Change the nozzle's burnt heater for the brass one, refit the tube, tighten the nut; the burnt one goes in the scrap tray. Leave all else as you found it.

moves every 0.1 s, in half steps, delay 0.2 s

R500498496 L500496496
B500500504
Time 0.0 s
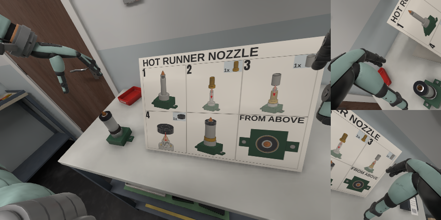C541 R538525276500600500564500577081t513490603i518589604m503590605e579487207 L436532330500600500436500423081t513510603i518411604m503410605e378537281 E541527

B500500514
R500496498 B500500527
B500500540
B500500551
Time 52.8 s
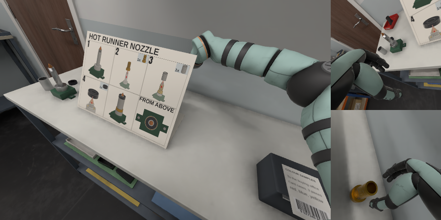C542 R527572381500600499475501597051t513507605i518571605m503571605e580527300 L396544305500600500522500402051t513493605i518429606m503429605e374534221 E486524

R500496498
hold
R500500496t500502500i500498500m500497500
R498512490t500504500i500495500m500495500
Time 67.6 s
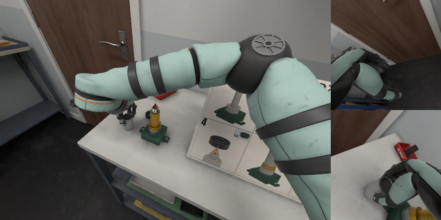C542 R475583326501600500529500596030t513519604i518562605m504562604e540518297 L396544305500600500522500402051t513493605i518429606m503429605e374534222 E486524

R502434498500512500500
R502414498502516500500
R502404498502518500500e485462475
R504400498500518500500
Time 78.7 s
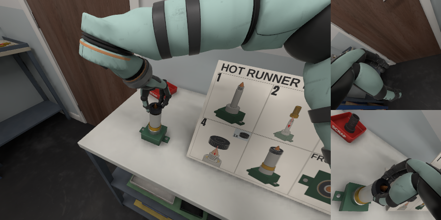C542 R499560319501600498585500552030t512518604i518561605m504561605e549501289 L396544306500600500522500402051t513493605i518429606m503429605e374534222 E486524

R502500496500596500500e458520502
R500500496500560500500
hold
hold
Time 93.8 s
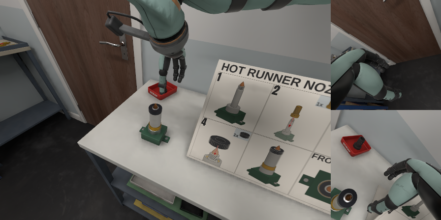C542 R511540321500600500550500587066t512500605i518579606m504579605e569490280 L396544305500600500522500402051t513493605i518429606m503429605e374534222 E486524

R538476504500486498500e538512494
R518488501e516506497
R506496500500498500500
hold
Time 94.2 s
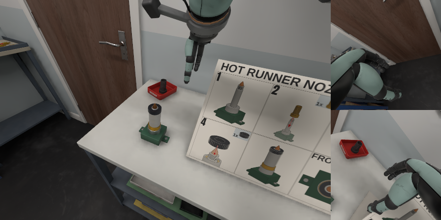C542 R521534324500600500535500594066t512500605i518579606m504579605e584493277 L396544305500600500522500402051t513493605i518429606m503429605e374534222 E486524

hold
hold
hold
hold
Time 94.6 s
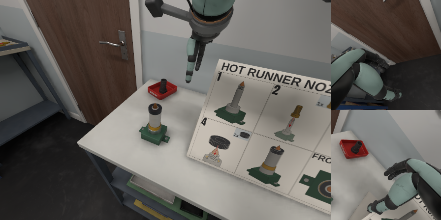C542 R522534324500600500535500594066t512500605i518579606m504579605e585493277 L396544305500600500522500402051t513493605i518429606m503429605e374534222 E486524

hold
hold
hold
hold
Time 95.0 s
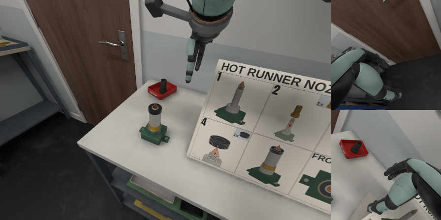C542 R522534324500600500535500594066t512500605i518579606m504579605e585493277 L396544305500600500522500402051t513493605i518429606m503429605e374534222 E486524

done
